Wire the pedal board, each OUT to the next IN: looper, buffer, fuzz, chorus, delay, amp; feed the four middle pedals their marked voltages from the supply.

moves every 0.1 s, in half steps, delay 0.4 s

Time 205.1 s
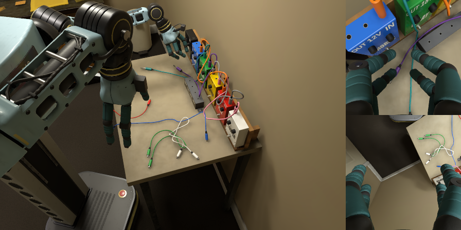C551 R471611339500600500522500597112t519434631i519566631m481566631r481434631e426570277 L501691495544588481460501408022t519519631i519481631m481481631r481519631e404644480

L495550511513546513500
L495546508513544511500
L496532504509532507500
hold
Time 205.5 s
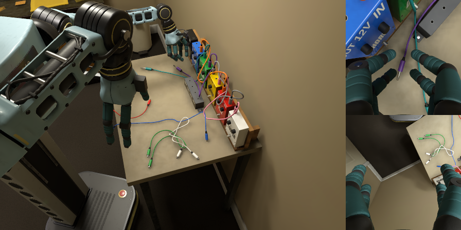C551 R471611339500600500522500597112t519434631i519566631m481566631r481434631e426570277 L500699498529593477438500422022t519519631i519481631m481481631r481519631e413640481

hold
hold
hold
hold
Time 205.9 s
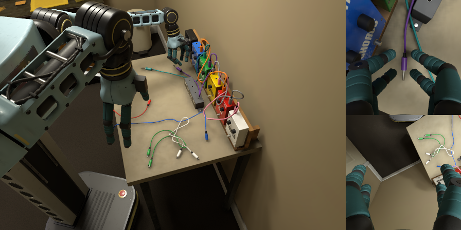C551 R471611339500600500522500597112t519434631i519566631m481566631r481434631e426570277 L500705499520595477424500435022t519519631i519481631m481481631r481519631e419639481

L501520490
L504540484
L504556484
L505556489500500500500
L501548492
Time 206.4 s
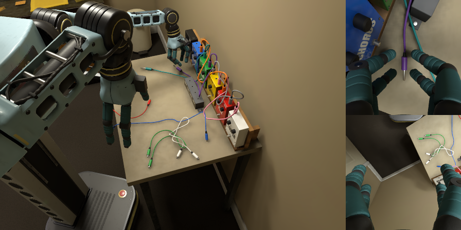C551 R471611339500600500522500597112t519434631i519566631m481566631r481434631e426570277 L500706499519596478423500436022t519519631i519481631m481481631r481519631e420639480

L500534496
L498518496
L496508498
Lm500499500
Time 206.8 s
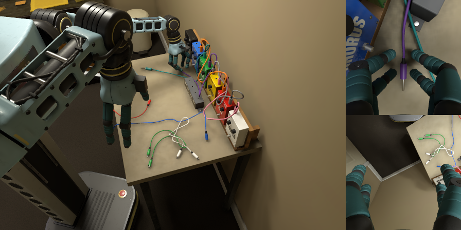C551 R471611339500600500522500597112t519434631i519566631m481566631r481434631e426570277 L501715497519596477423500436022t519519631i519481631m481481631r481519631e423643477

Lt500496500i500505500m500505500r500496500
Lm500505500
Lt500496500i500505500
Lt500496500i500505500m500505500r500496500
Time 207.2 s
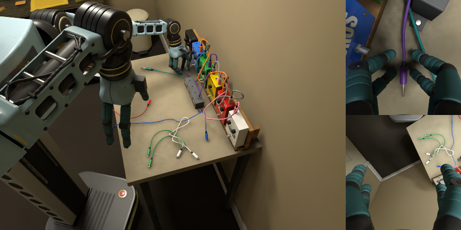C551 R470610339500600500522500597112t519434631i519566631m481566631r481434631e426570277 L501717497519596478423500436022t519519631i519481631m481481631r481519631e424643476

Lt500496500i500505500m500505500r500496500
Lt500496500i500505500m500506500r500496500
Lt500496500i500505500r500496500
Lt500496500i500505500m500506499r500496500
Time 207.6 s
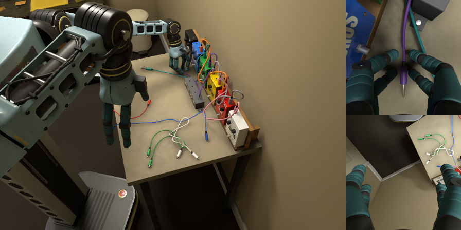C551 R470611339500600500522500597112t519434631i519566631m481566631r481434631e427570278 L501717497519596478423501436012t519514631i519486631m481482631r481516631e424643476

Lt500496500i500505500m500507499r500496500
Lt500496500i500504500m500502499r500501500
Lt500499500i500501500m500503499r500499500
Lt500497498i500506497m500508497r500494497
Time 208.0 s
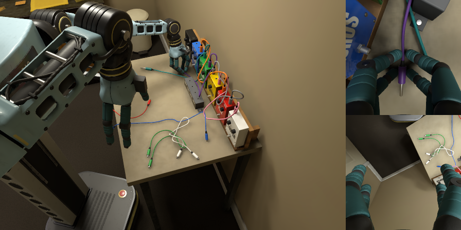C551 R470611339500600500522500597112t519434631i519566631m481566631r481434631e427570278 L501717497520596478423501436001t519509631i519492631m481483632r481512631e424643476

Lt500498498i500505497m500507498r500495498
Lt500498499
hold
hold
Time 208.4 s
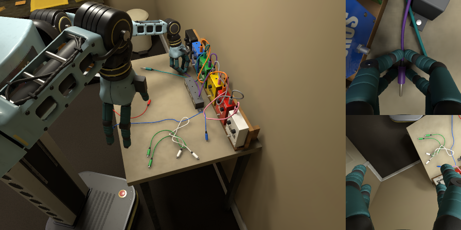C551 R470611339500600500522500597112t519434631i519566631m481566631r481434631e426570278 L501717497519596478423501436000t519507631i519494631m481484631r481511631e424643476

L489502495
L477500493
L461500488
L445500484
L428500480
L420500477
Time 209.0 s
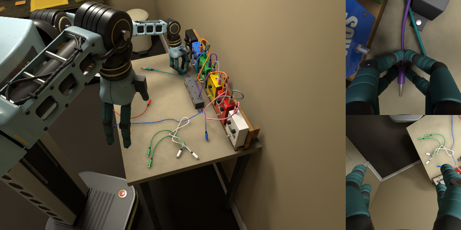C551 R471611339500600500522500597112t519434631i519566631m481566631r481434631e426570278 L500717497519596478423501436000t519508631i519495631m481484631r481510630e423643477

L436500483t500501500i500499500m500504499r500499500e436492515
Lt500507500i500492500m500500499r500505500
L481500494t500511500i500487500m500497500r500509500
Lt500510500i500488500m500496500r500509500
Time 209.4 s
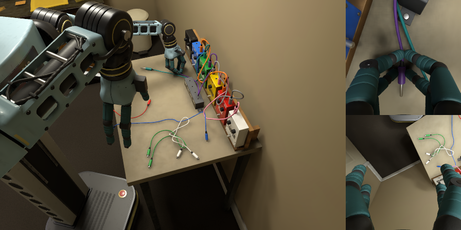C551 R471611339500600500522500597112t519434631i519566631m481566631r481434631e426570278 L492717495520596478423501436000t519508631i519495631m481484631r481510630e411643480

Lr500509501
Lm500496500r500507501
Lm500496501r500506501
L496498498
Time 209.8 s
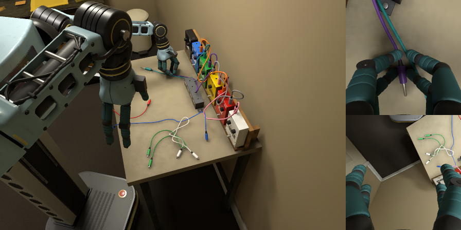C551 R470611339500600500522500597112t519434631i519566631m481566631r481434631e426570278 L486717493519596478423501436013t519515631i519486631m481483631r481514630e406642481

L498488498506500505500
L500476496513500511500
L501460494520500516500m500500501r500500501
L501448494526500521500i500501500m500502500r500499500
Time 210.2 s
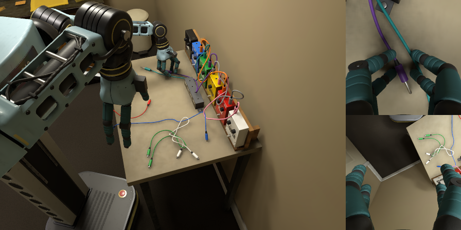C551 R470611339500600500522500597112t519434631i519566631m481566631r481434631e426570278 L486717493519596478423500436022t519519631i519481631m481480631r481520630e406642481

L501450494526500521500t500496499i500506499m500508498r500493498
L500458496524500519500t500500501i500499500m500501499r500497499
L500472498517500514500t500501501r500498500
L498484498i500497501
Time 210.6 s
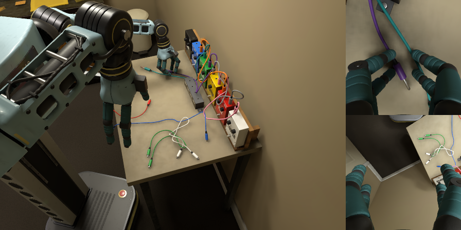C551 R471611339500600500522500597112t519434631i519566631m481566631r481434631e426570277 L486713493513598484423500436022t519519631i519481631m481479632r481523631e407638483

Lt500501500
hold
hold
L500498500500488500500
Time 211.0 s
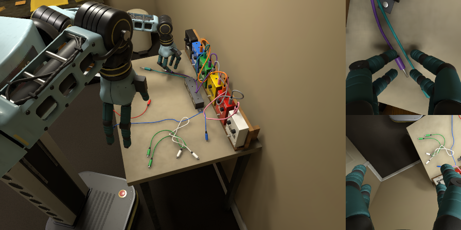C551 R471611339500600500522500597112t519434631i519566631m481566631r481434631e426570277 L487708492504600496423500436022t519519631i519481631m481481631r481519631e411634485

L502498500500474500500
L504498502500464500500
L506498503500462500500
L506498505500460500500
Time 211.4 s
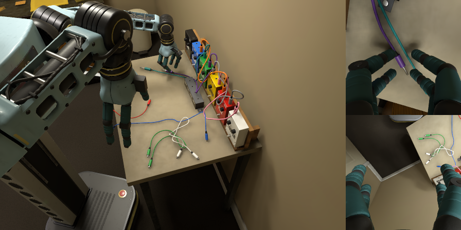C551 R470611339500600500522500597112t519434631i519566631m481566631r481434631e426570277 L487707493503600497424500435023t519520631i519480631m481480631r481519631e411634485

L507498507500460500500
L511498507500460498500
L511498507500462498500
L509498505500472498500
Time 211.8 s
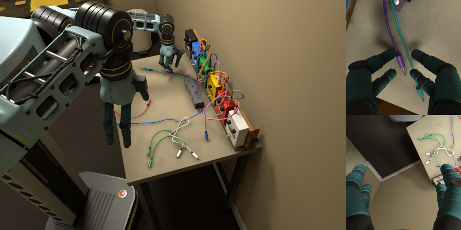C551 R471611339500600500522500597112t519434631i519566631m481566631r481434631e426570277 L488707493503600498439500421023t519520631i519480631m481480631r481519631e412635484

hold
hold
L498498500500498500500
hold
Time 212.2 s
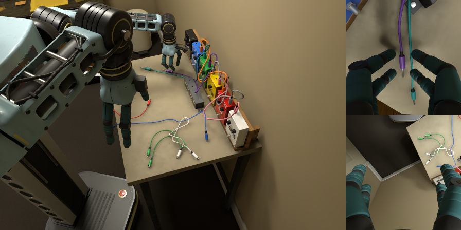C551 R471611339500600500522500597112t519434631i519566631m481566631r481434631e426570277 L490707494504600498456500410023t519520631i519480631m481480631r481519631e413637483

hold
L498518500
L498536500
L498550500
L498552500
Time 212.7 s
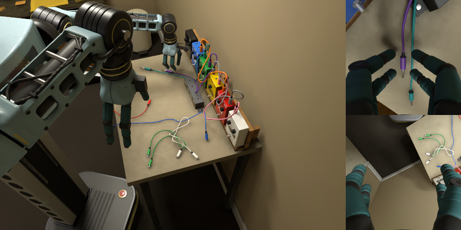C551 R471611339500600500522500597112t519434631i519566631m481566631r481434631e426570277 L490707495504600498459500409023t519520631i519480631m481480631r481519631e414637483

L496544500500500498500
L496532498
L496520498
hold
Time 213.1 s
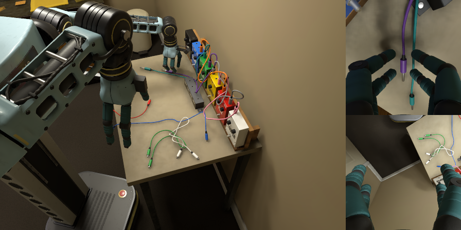C551 R471611339500600500522500597112t519434631i519566631m481566631r481434631e426570277 L490713495504600498459500409023t519520631i519480631m481480631r481519631e415639481

Lr500501501
Lt500494500i500506500m500504500r500497501
hold
Lt500494500i500506500
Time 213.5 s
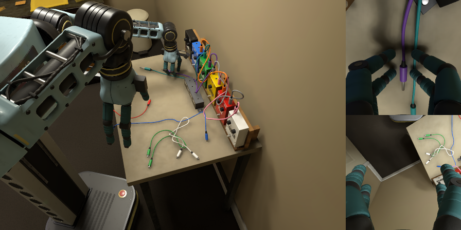C551 R470610339500600500522500597112t519434631i519566631m481566631r481434631e426570277 L490718495504600498459500409023t519520631i519480631m481480631r481518630e416641480

Lt500494500i500506500m500504501r500502501
Lt500494500i500506500m500504501
Lt500494499i500506499m500505500
Lt500494500i500506500m500506500
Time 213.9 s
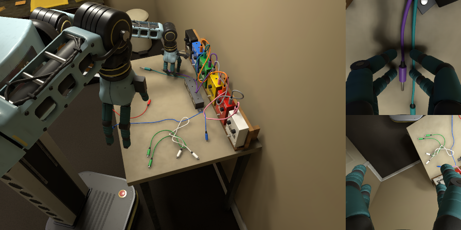C551 R470611338500600500522500597112t519434631i519566631m481566631r481434631e427570278 L490718495504600498459500409014t519515631i519485631m481483631r481518631e416641480

Lt500494500i500505500m500506500
Lt500494500i500505500m500506500
Lt500498499i500506500m500501500
Lt500497498i500506499m500502499r500501500
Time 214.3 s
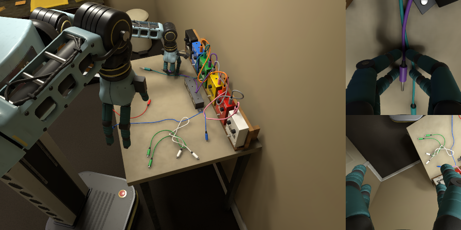C551 R470611338500600500522500597112t519434631i519566631m481566631r481434631e427570278 L490718495504600498459500409002t518509631i519491631m481487631r481518630e416641480

Lt500491496i500509495m500508496r500494498
Lt500487494i500514492m500515493r500488496
Lt500484493i500518489m500518491r500484494
Lt500489496i500512494m500510496r500491498
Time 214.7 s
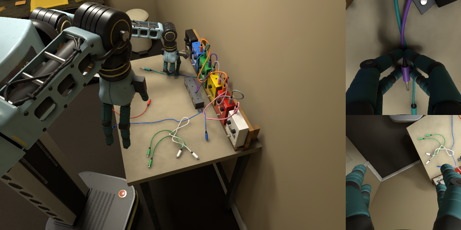C551 R470611338500600500522500597112t519434631i519566631m481566631r481434631e427570278 L490717495504600498458500409000t518508632i519494633m481491632r481518631e416641480

Lt500491496i500510495m500507497r500493498
hold
hold
L498504502t500493497i500508496m500506497r500494499
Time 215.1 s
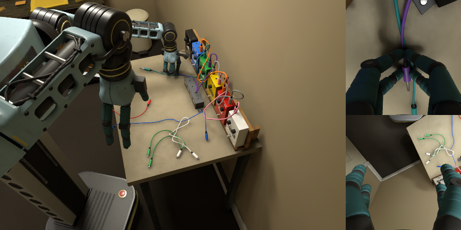C551 R470611338500600500522500597112t519434631i519566631m481566631r481434631e427570278 L490718495504600498458500409000t518507632i519494632m481494630r481517630e416641480

L498502502t500501499i500499498m500498499r500497500
L500500502t500510499i500490499m500490500r500501501
L500494502t500512500i500487500m500487501r500502501
L498478502t500512500i500488500m500488501r500503501e497486510
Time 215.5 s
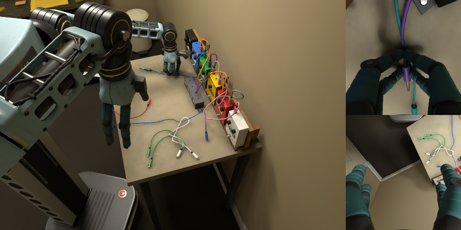C551 R470611338500600500522500597112t519434631i519566631m481566631r481434631e427570278 L490718495504600498458500409000t518507632i519494632m481494631r481517630e416641480

L498460500t500506500m500494500e492476515
L498442498t500502500i500497500
L496438496
L496452498t500499500r500499500
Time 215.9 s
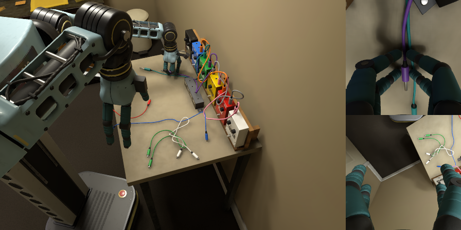C551 R471611339500600500522500597112t519434631i519566631m481566631r481434631e427570278 L490717495504600498459500409015t518516631i519485631m481484631r481518631e416641480

Lr500499500
hold
hold
L498496498
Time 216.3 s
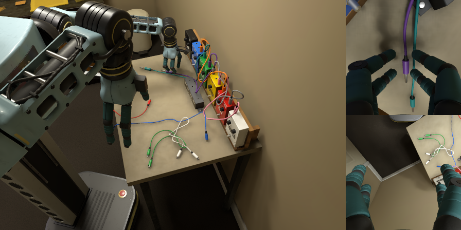C551 R470610339500600500522500597112t519434631i519566631m481566631r481434631e426570277 L490709495505600498459500409023t518520631i519481631m481481631r481520631e414636483

hold
L496500498r500501500
L496516496500496502500
L497536494502492502500
